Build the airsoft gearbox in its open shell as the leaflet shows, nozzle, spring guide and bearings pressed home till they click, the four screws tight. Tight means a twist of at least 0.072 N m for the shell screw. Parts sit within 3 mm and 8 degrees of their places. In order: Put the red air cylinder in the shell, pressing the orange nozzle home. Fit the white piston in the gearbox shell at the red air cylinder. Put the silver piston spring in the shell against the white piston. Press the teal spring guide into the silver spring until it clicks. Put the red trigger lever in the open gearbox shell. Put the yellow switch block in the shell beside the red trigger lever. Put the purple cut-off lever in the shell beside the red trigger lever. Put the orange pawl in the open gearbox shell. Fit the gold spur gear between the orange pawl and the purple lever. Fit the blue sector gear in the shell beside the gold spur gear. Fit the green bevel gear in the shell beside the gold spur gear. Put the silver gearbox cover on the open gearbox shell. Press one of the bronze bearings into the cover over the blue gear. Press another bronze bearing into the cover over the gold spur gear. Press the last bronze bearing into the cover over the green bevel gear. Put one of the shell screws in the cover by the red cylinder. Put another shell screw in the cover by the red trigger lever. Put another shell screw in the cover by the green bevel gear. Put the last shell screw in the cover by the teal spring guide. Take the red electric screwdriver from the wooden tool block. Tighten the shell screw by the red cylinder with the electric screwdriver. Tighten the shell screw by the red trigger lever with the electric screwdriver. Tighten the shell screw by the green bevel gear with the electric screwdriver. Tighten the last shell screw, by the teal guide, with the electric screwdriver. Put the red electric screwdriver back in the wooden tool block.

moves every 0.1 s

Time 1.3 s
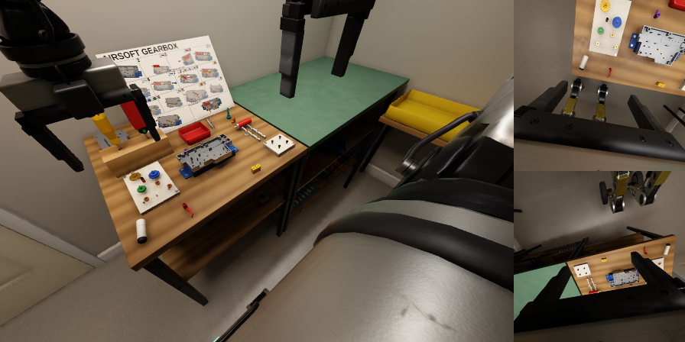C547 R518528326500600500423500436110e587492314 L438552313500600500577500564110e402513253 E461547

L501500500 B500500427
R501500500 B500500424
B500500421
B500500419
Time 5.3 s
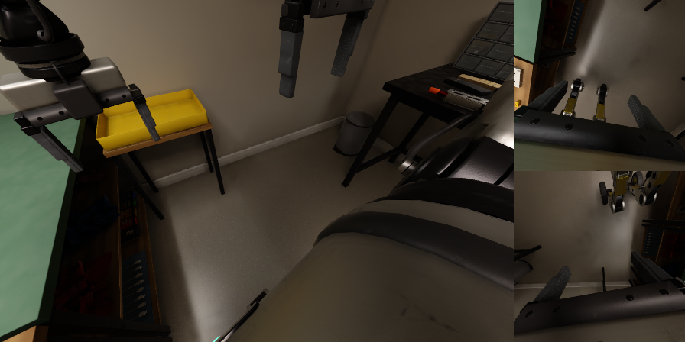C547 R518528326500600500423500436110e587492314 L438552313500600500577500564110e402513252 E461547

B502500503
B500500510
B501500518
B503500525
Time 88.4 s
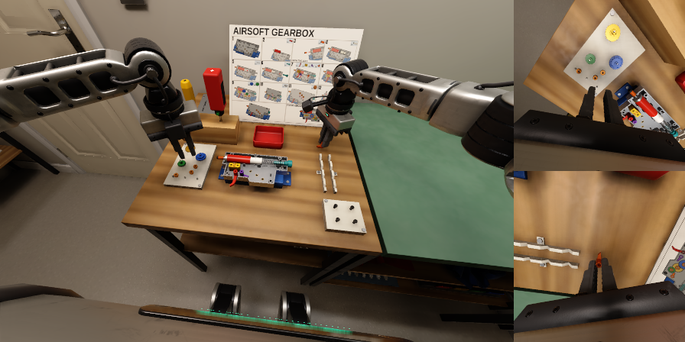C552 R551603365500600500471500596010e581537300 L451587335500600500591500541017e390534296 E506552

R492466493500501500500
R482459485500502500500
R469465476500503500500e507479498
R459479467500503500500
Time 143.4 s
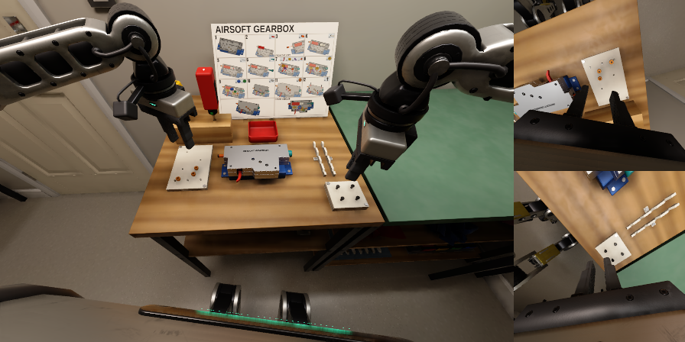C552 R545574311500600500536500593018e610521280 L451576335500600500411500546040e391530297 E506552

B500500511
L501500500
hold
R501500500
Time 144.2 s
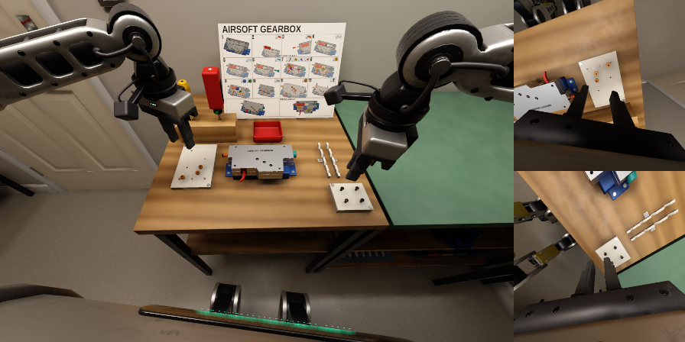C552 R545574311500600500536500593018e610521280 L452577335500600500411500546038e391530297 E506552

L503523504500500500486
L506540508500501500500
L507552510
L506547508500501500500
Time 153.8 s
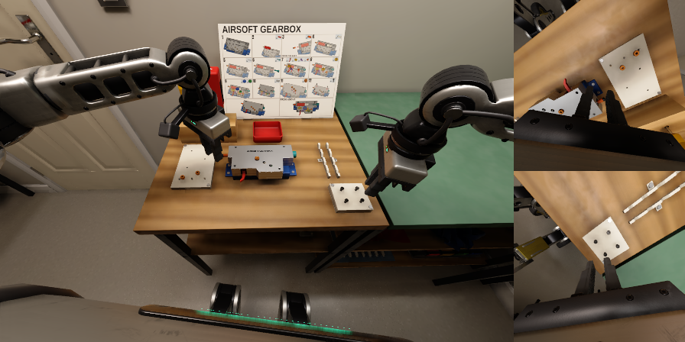C552 R559586309500600500536500593018e618527268 L466587333501600500430500571024e399536304 E506552

L440520491500538501500
L447527493500534501500
L466530495499522501500
L486526498499510500500e493504491
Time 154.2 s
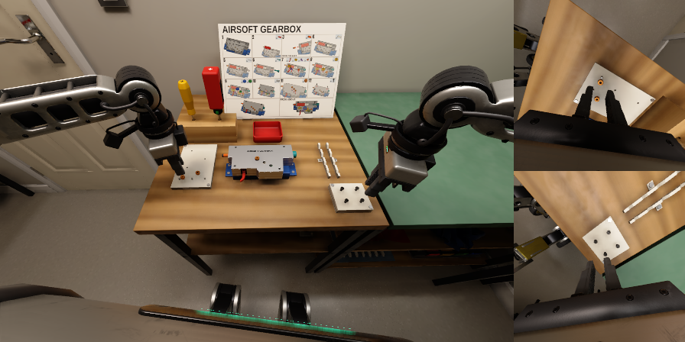C552 R560586309500600500536500593018e618527268 L444597330500600500469500595024e385537290 E506552

L497516500500503500500e500502499
hold
hold
hold
hold
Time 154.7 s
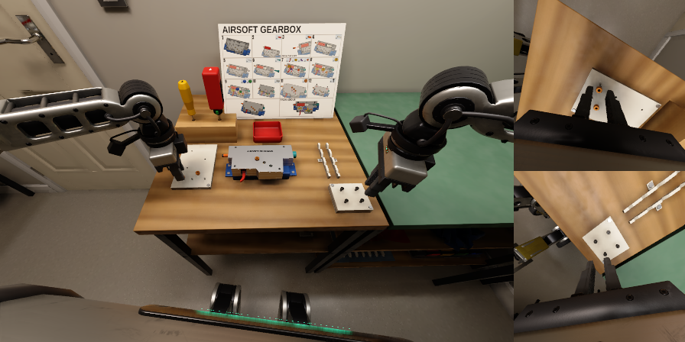C552 R559587309500600500536500593018e618527268 L443601330500600500471500596024e384538289 E506552

L501503500
L500507499
L500510499
L500509500
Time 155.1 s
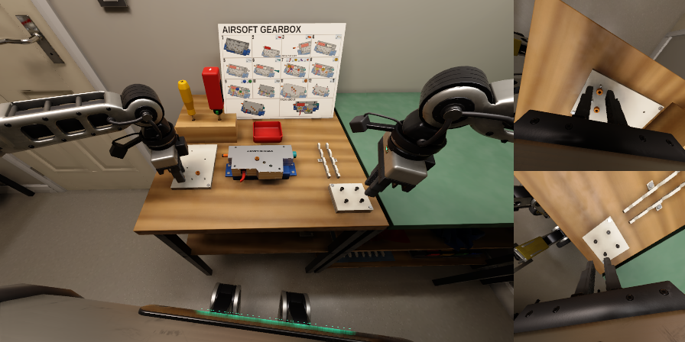C552 R559587309500600500536500593018e618527268 L443603330500600500471500596024e384539289 E506552

L500505500
hold
L500500500
L500500500500500500476
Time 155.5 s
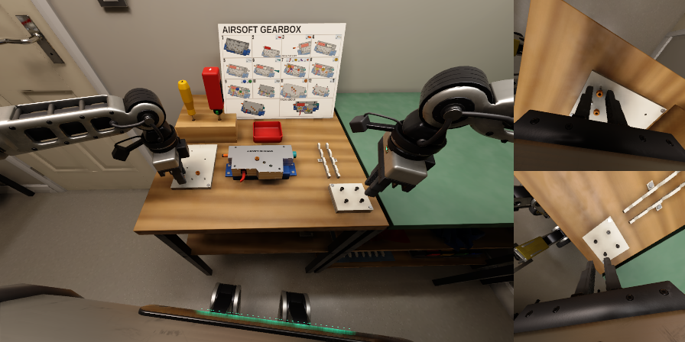C552 R559587309500600500536500593018e618527268 L444605330500600500471500596024e385539289 E506552

hold
hold
hold
hold
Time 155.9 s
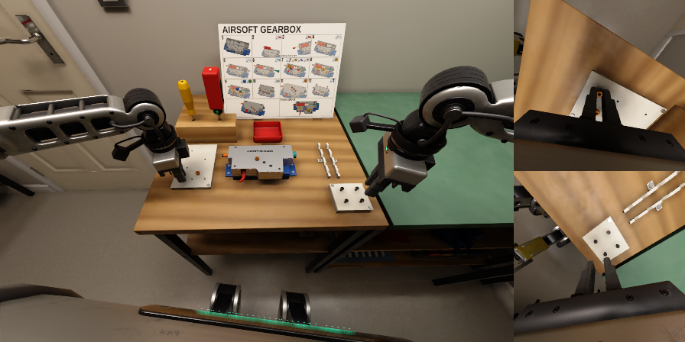C552 R559587309500600500536500593018e618527268 L443605329500600500471500596011e385539289 E506552

hold
L500491500
L502479500500501500500
L510465501500505500500
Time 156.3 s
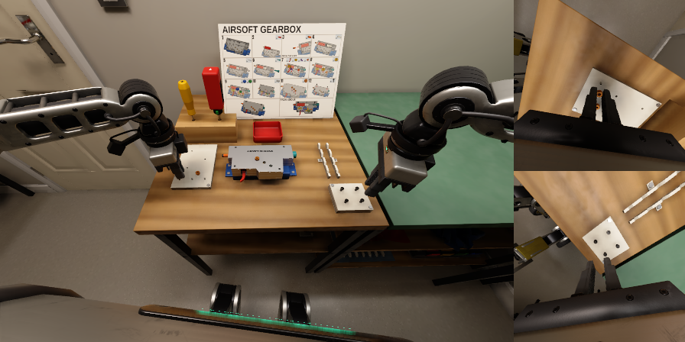C552 R559587309500600500536500593018e618527268 L444599329500600500472500596011e384538289 E506552

L521457502500511500500
L539464503500520500500
L553478504500527500500e538494536
L560489505499531501500e546496538
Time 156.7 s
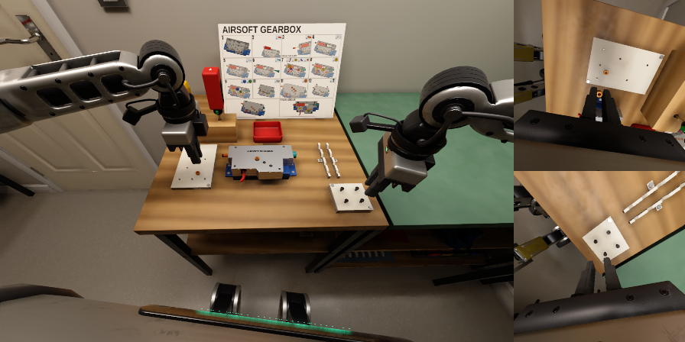C552 R559587309500600500536500593018e618527268 L462586331500600500504500600011e394535299 E506552

L562494505500532500500e552498535
L563497505500533499500e554497530
L563499505500533499500e556497525
L560501505500531499500e555500519
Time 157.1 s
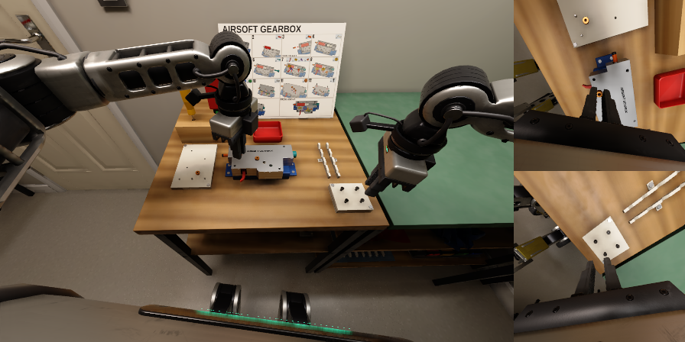C552 R559586309500600500536500593018e618527268 L489584333499600499550501587011e416533313 E506552

L554506504501528499500
L536512503501519499500
L516517501500508500500
L504513501500502500500
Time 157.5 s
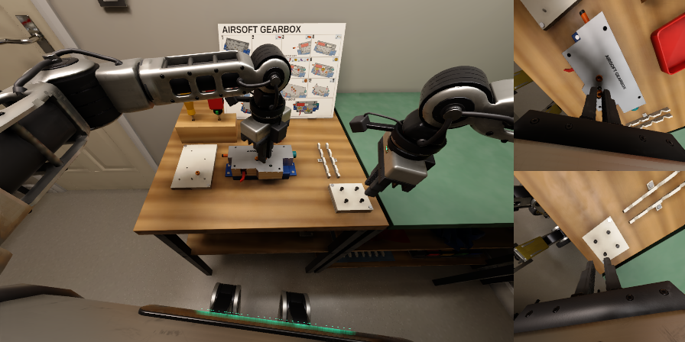C552 R559586309500600500536500593018e618527268 L501590334499600499569501573011e432535316 E506552

hold
hold
hold
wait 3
L499502500
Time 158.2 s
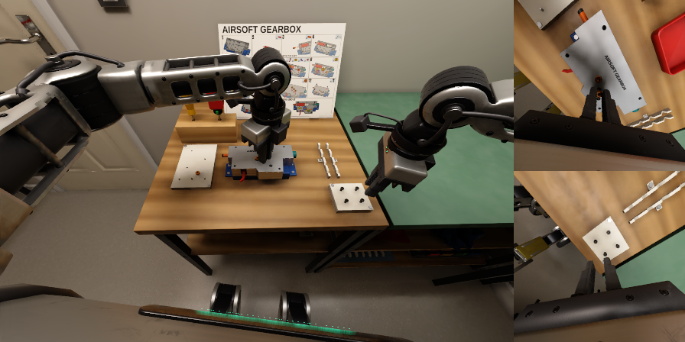C552 R559586309500600500536500593018e618527268 L501590335500600500569500573011e432536316 E506552

L499504500
L500505500
L500504500500496500500
L500503500500479500500
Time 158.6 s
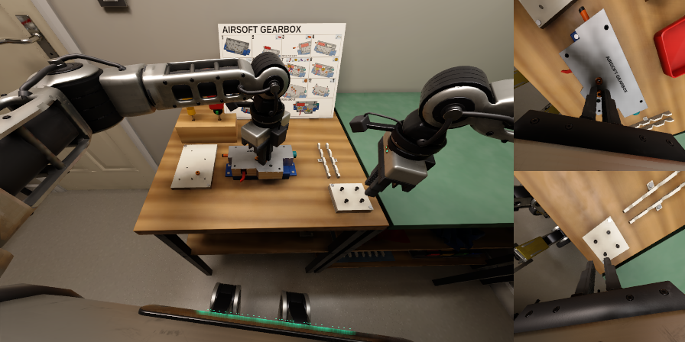C552 R559586309500600500536500593018e618527268 L501592335500600500564500576011e432537316 E506552

L500501500500460500500
L500502501500449500500
L500502501500454500500
L499502500500490500500
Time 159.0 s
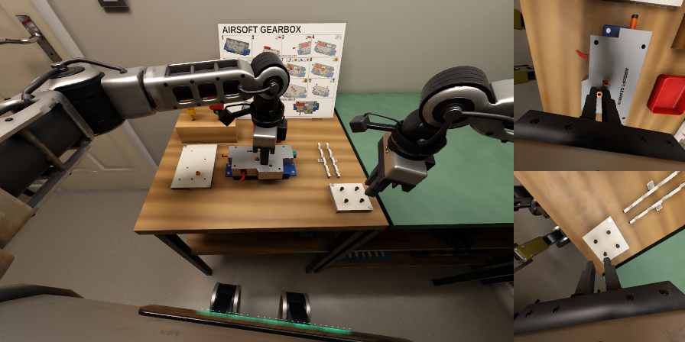C552 R559586309500600500536500593018e618527268 L501592335500600500508500600011e432538316 E506552

L498502500500529500500
L499502499500549500500
L500502498500546500500
L501502499500511500500
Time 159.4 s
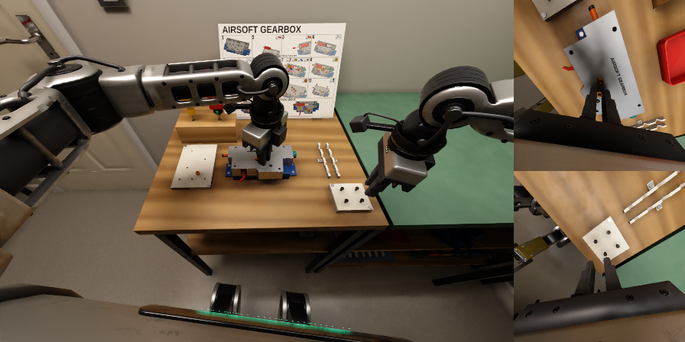C552 R559587309500600500536500593018e618527268 L501592335500600500561500579011e431537316 E506552

L502502500500472500500
L502500501500452500500
L501500502500455500500
L500500501500490500500
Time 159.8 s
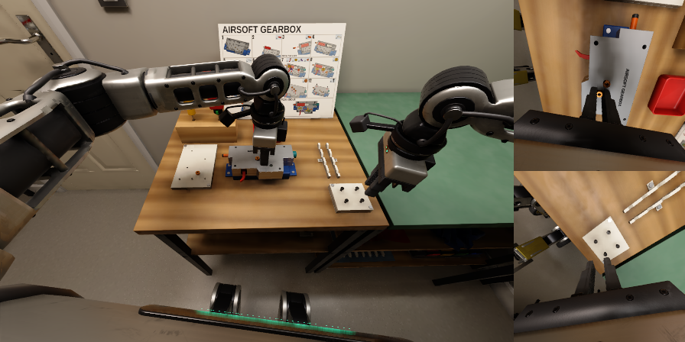C552 R559586309500600500536500593018e618527268 L501592335500600499508501600010e432538316 E506552

L500500500500525499500
L500501500500527499500
L499501500500512500500
hold
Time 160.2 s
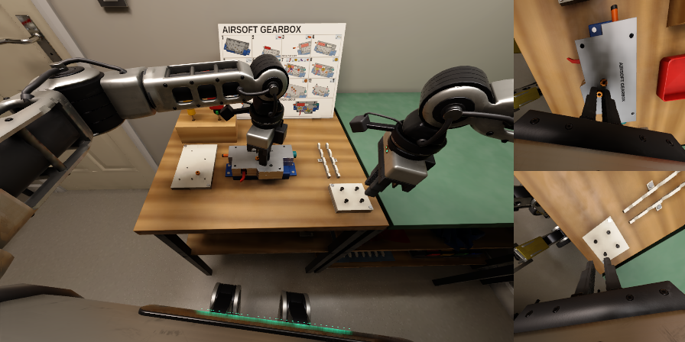C552 R559586309500600500536500593018e618527268 L501592335500600500536500593010e431538316 E506552

hold
L500503500
L500505500
L500508500
L500510500
L500511500
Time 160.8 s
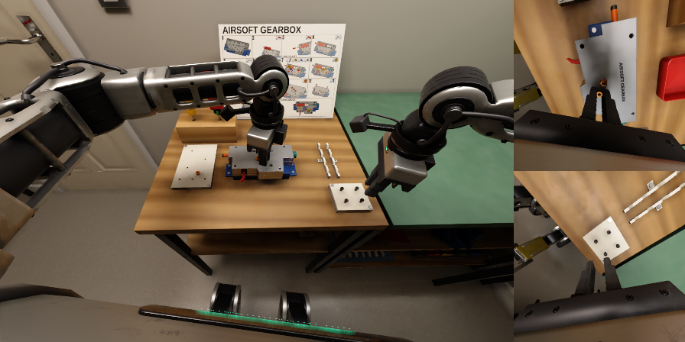C552 R559586310500600500536500593018e618527268 L501593335500600500536500593011e432538317 E506552

L500512500
L500510500
L500508500
L500504500
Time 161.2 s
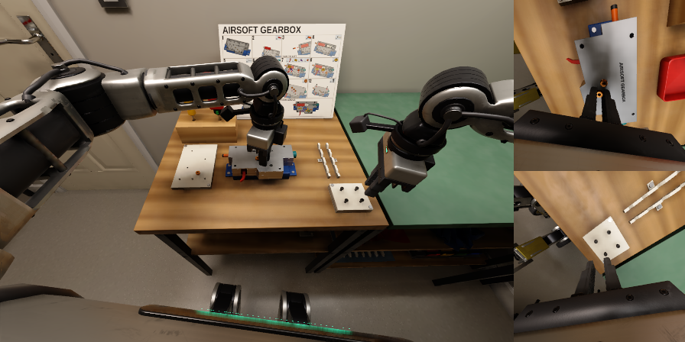C552 R559587309500600500536500593018e618527268 L501593335500600500536500593010e432538316 E506552

L500501500
L500498500
L500496500
hold
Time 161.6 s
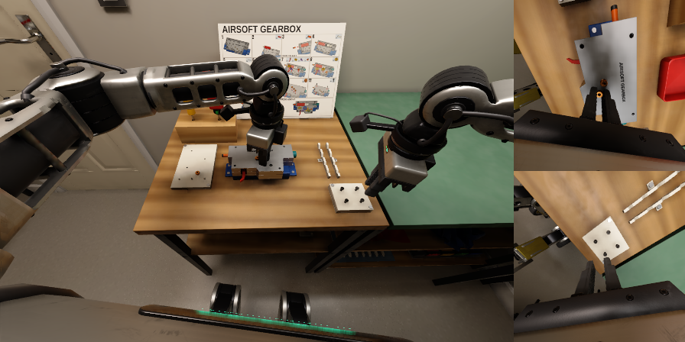C552 R559586309500600500536500593018e618527268 L501592335500600499536501593010e432538316 E506552

hold
hold
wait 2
L500500500
L500502500501500500510
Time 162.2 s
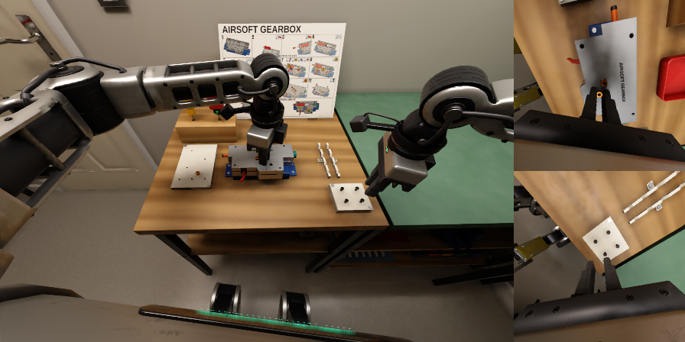C552 R559586309500600500536500593018e618527268 L501592335500600499536501593010e432537316 E506552

L500502500500500500509
L500500500500500500500
hold
hold
hold
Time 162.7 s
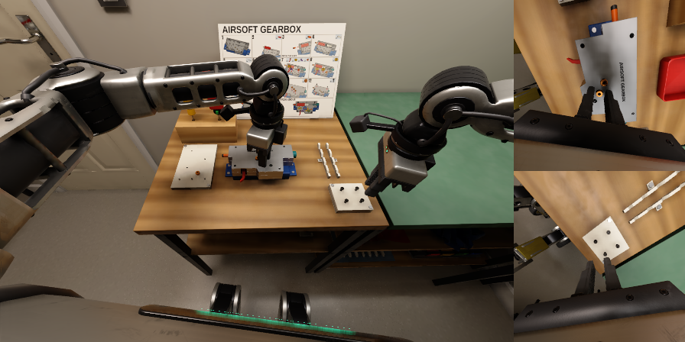C552 R559586309500600500536500593018e618527268 L501593335500600500536500593019e432538316 E506552

L499490500500499500500
L495480499500496500504
L479480498500483500500
L462488497500469500500
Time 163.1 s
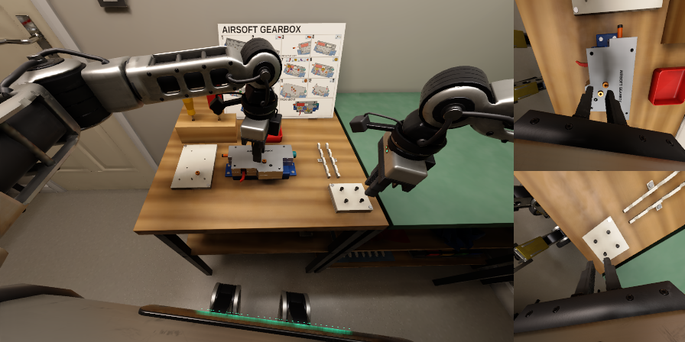C552 R559587309500600500536500593018e618527268 L495586334500600500520500598023e428535316 E506552

L453496497500461500500
R500500500 L452502496500459500500
L452507496500459500500
L452512496499460500500
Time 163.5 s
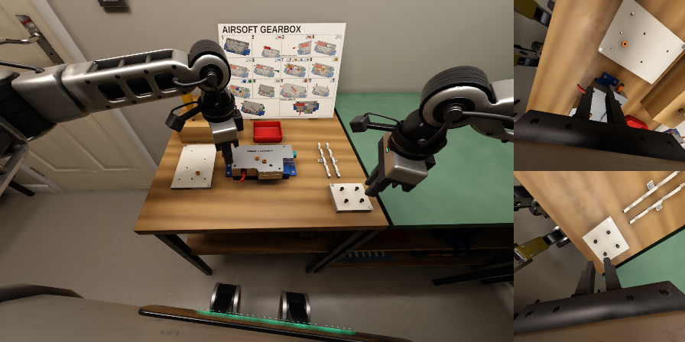C552 R559587309500600500536500593018e618527268 L475587332501600501462500592023e409536309 E506552

L455520496499462501500
L460528496500466501500
L474530497500478500500
L488526499500490500500
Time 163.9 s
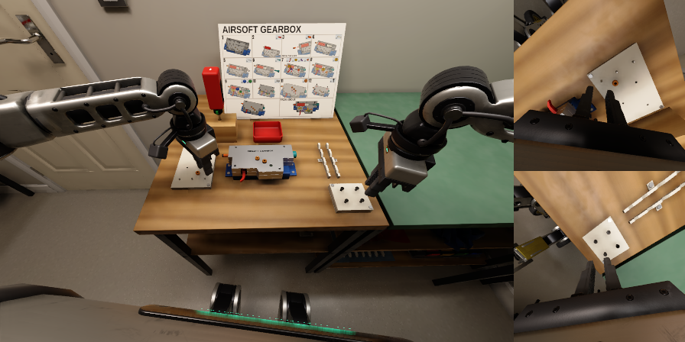C552 R560586309500600500536500593018e618527268 L461598331501600500428500569023e396540300 E506552

L497515500
hold
hold
L500500500
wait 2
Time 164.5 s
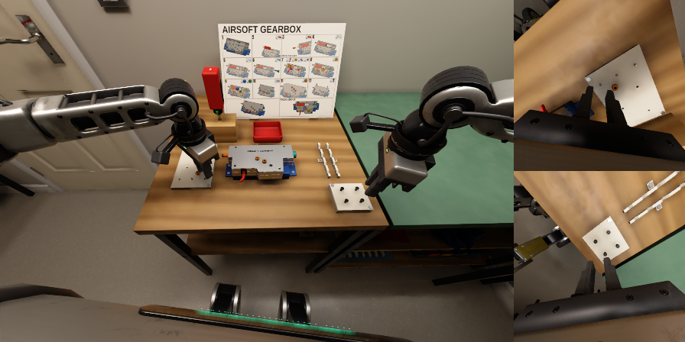C552 R560587309500600500536500593018e618527268 L460601331500600500427500569023e396542300 E506552

L496499502500509500500
L492498504500519500500
L487497505500526500500
L486496505500530500500
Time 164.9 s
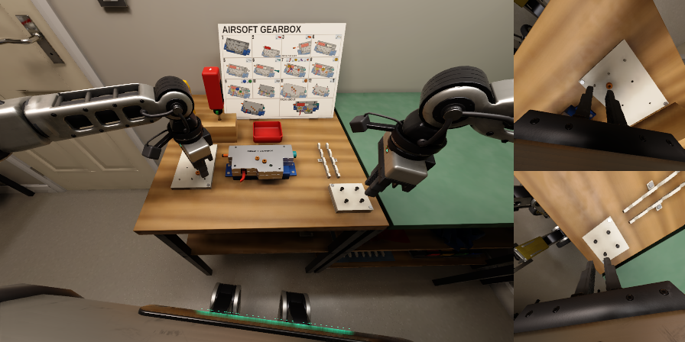C552 R559587309500600500536500593018e618527268 L457600332500600500445500584023e394541298 E506552

L488500505500526500500
L492504504500518500500
L496505502500509500500
L498502500500503500500
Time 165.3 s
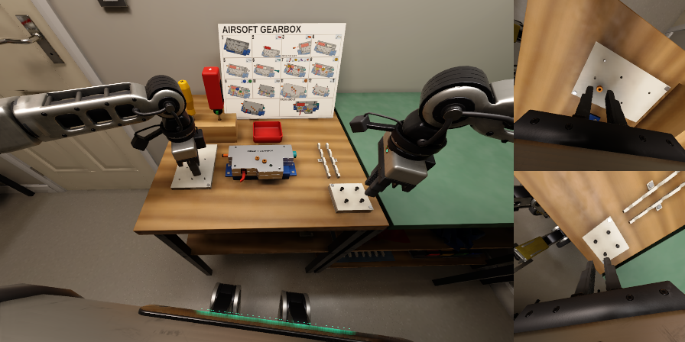C552 R559587309500600500536500593018e618527268 L454601334500600500471500596023e392540297 E506552

hold
hold
hold
L500503500
L500507500
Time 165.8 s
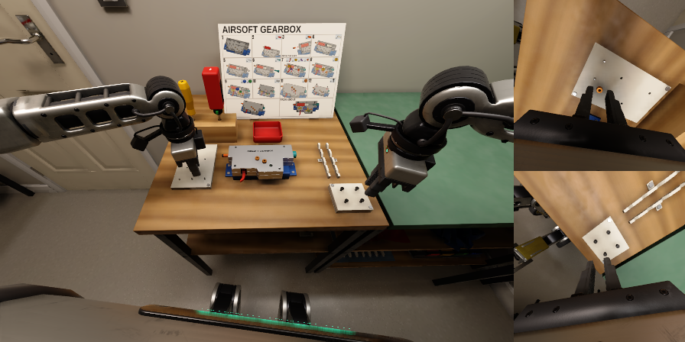C552 R559587309500600500536500593018e618527268 L454601334500600500471500596023e392540297 E506552

L500509500
L500508500
L500505499
hold
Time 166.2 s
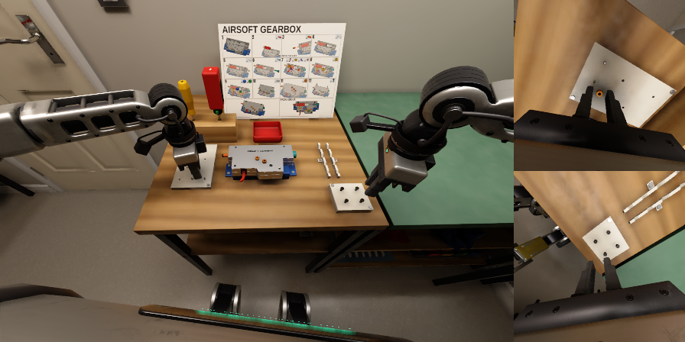C552 R560587309500600500536500593018e618527268 L453604334500600500471500596023e392541297 E506552

L500501500
L499500500500500500477
L500500500
hold
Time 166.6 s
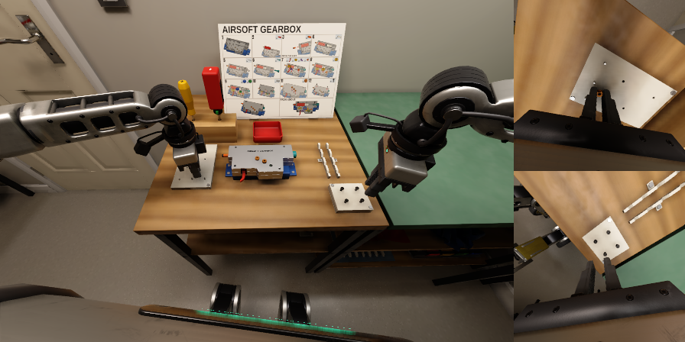C552 R560587309500600500536500593018e618527268 L453605333500600500471500596011e392542296 E506552

hold
hold
hold
L500489500
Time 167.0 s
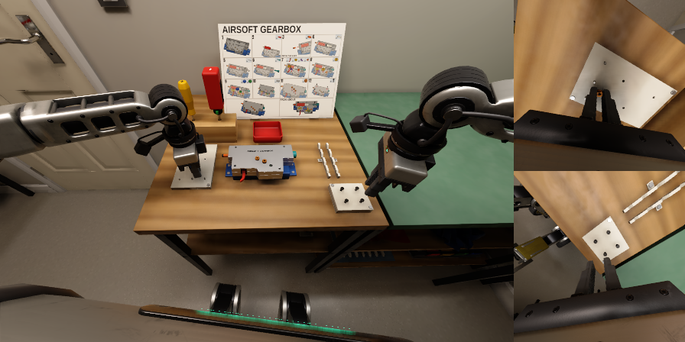C552 R560587309500600500536500593018e618527268 L453605333500600500471500596011e392542296 E506552

L502476500500502500500
L514461500500508500500e507482510
L529455499500516500500
L547464498500527501500
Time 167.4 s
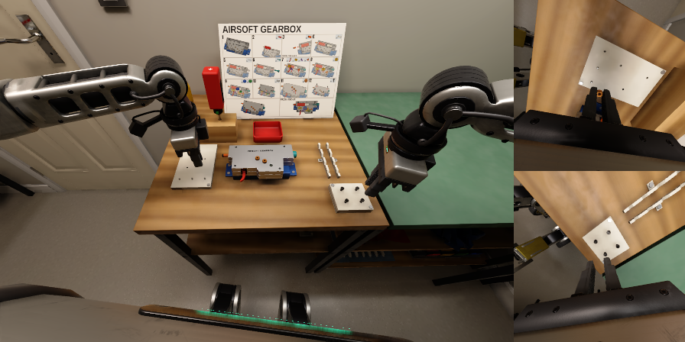C552 R560586309500600500536500593018e618527268 L460590333500600501483500598011e395535300 E506552

L561480497499535500500
L568492497499539500500
L569496498500539500500
L568499498501539499500
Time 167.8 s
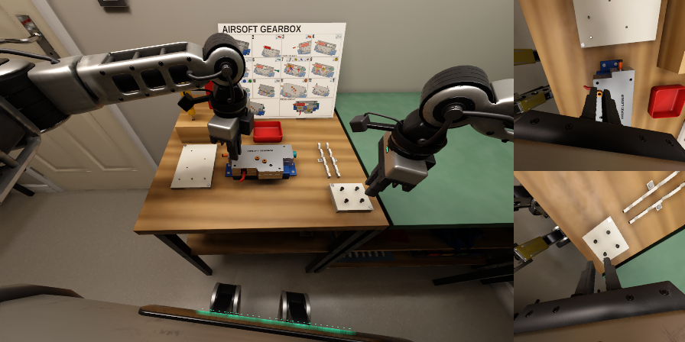C552 R559586309500600500536500593018e618527268 L487584332499600499536501593011e418534313 E506552

L563504497501536499500
L543513498500525499500
L521518499500512499500
L506514500500504499500
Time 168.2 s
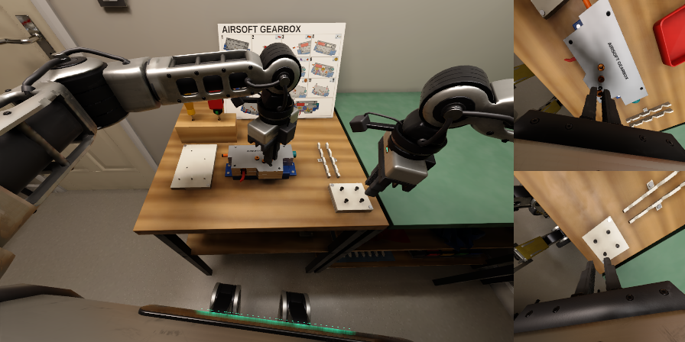C552 R559586309500600500536500593018e618527268 L505589332500600499568500573011e435535317 E506552

hold
hold
hold
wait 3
L500503501
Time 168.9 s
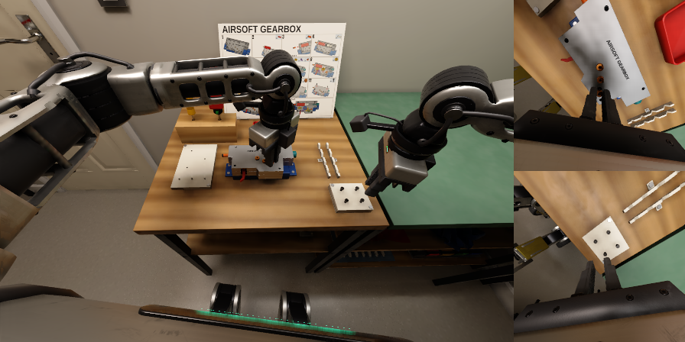C552 R559586309500600500536500593018e618527268 L506590332500600500569500573011e435536317 E506552

L500505501
L500505501
L500503500501496500500
L500502500501479500500
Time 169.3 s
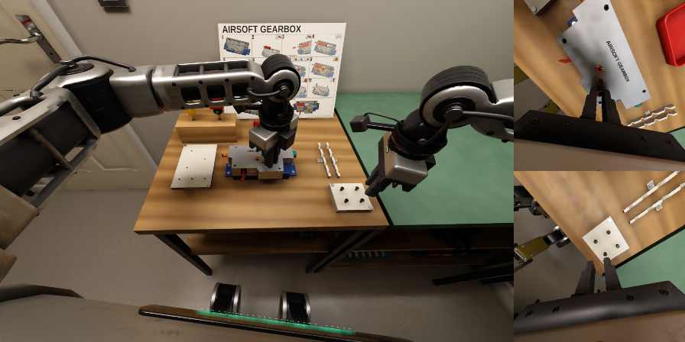C552 R560586309500600500536500593018e618527268 L506592332500600500567500574011e435537317 E506552

L500501500500460500500
L500502501499449500500
L500502502500454500500
L499502501500490500500
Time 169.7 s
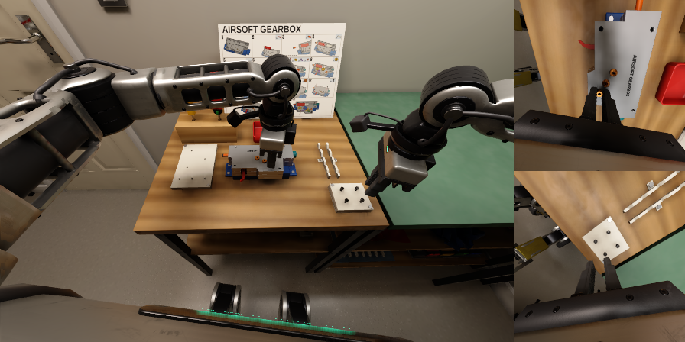C552 R560586309500600500536500593018e618527268 L506592332500600500511500599011e435538317 E506552

L498502499500529500500
L499502498500549500500
L500502498500546501500
L501502499500511500500
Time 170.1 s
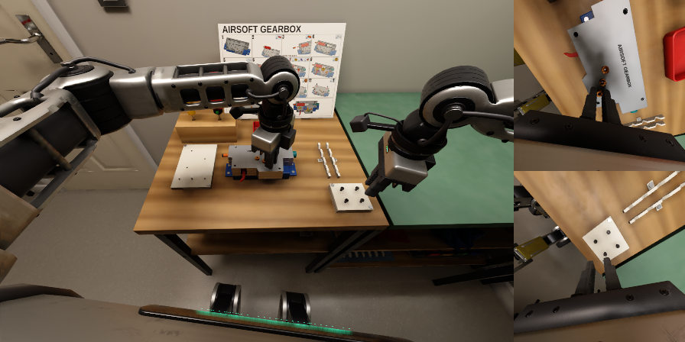C552 R560586309500600500536500593018e618527268 L506592332500600500559500581011e435537317 E506552

L502500500500472500500
L502500501500451500500
L501500502500455500500
L500500502500490499500
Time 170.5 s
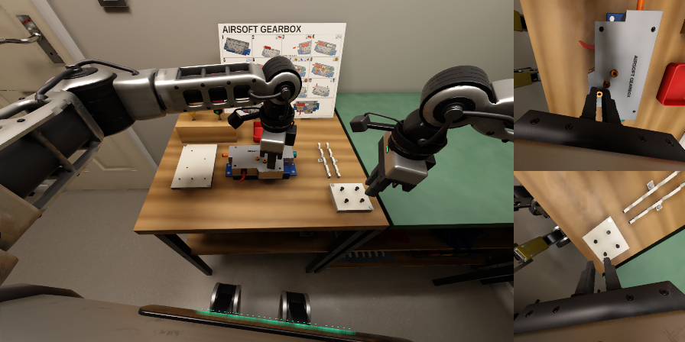C552 R560586309500600500536500593018e618527268 L506592332500600500511500599011e436538317 E506552

L500501501501525499500
L500501500501528500500
hold
hold
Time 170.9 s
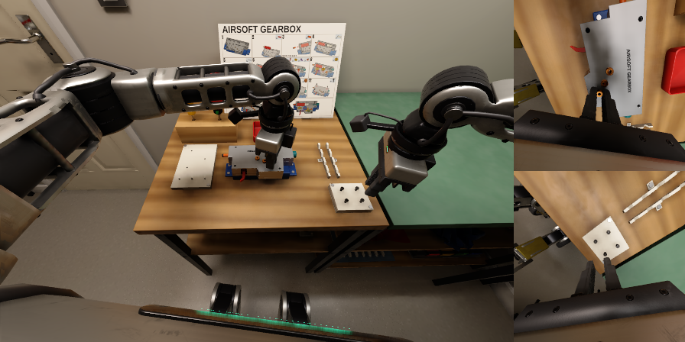C552 R559586309500600500536500593018e618527268 L506592332500600500536500593011e435538317 E506552

hold
L500503500
L500505500
L500508500
L500510500
L500511500
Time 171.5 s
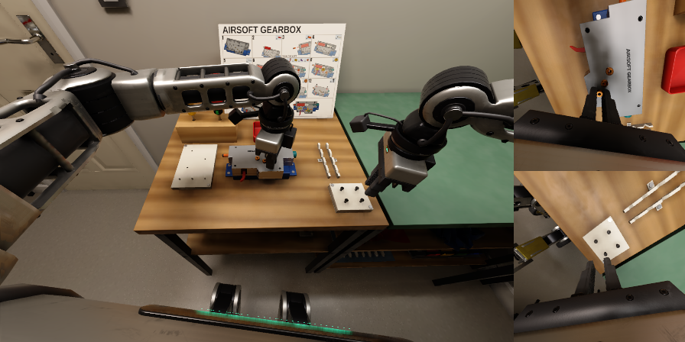C552 R560586310500600500536500593018e618527268 L506593332500600501536499593011e435538317 E506552

L500512500
L500510500
L500507501
L500504501
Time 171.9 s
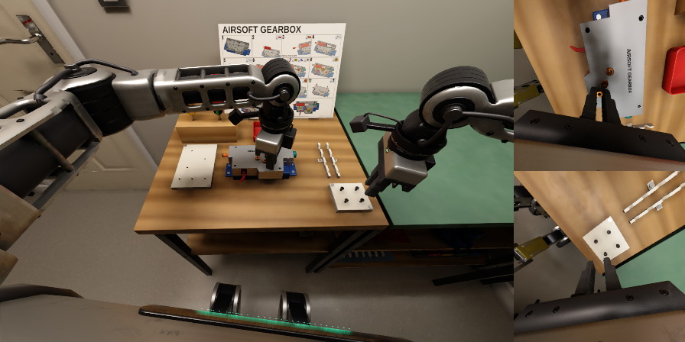C552 R560586309500600500536500593018e618527268 L506593332500600500536500593010e435538317 E506552

L500501501
L500498501
L500496501
hold
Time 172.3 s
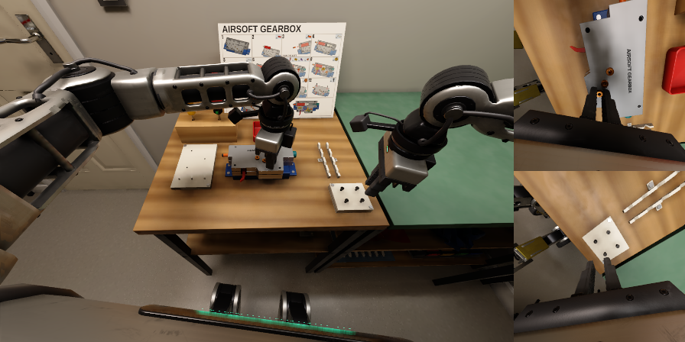C552 R559586309500600500536500593018e618527268 L506592332500600500536500593010e435538316 E506552

hold
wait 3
L500500500
L500501500500500500510
L500501500500500500509
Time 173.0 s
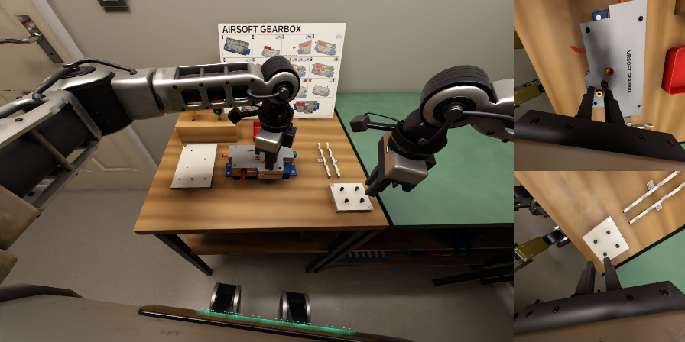C552 R560586309500600500536500593018e618527268 L506592332500600500536500593020e435538317 E506552

L500501500
hold
hold
hold
L500490500
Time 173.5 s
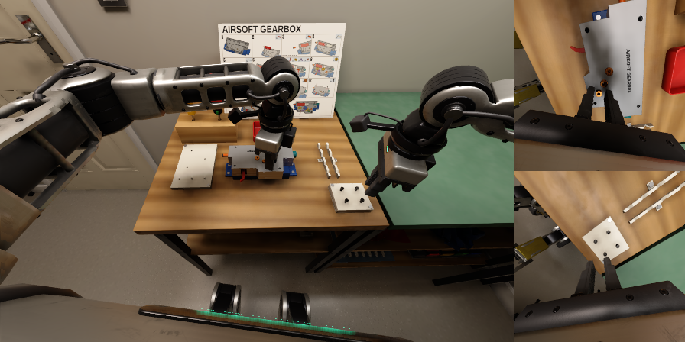C552 R560586309500600500536500593018e618527268 L506592332500600500536500593019e435538317 E506552

L496480499
L479474495
R499501500500500500503 L458476491
R496505501500502500500 L444480489
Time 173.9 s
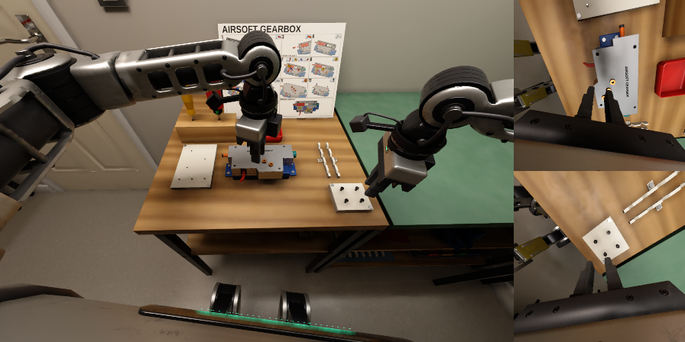C552 R559587309500600500536500593021e618527268 L494582329500600500536500593019e426534316 E506552

R493512502500504500500 L438486488
R488521503500507500500 L436489487
R485527504500509500500 L436489487
R488525503500507500500 L437489487
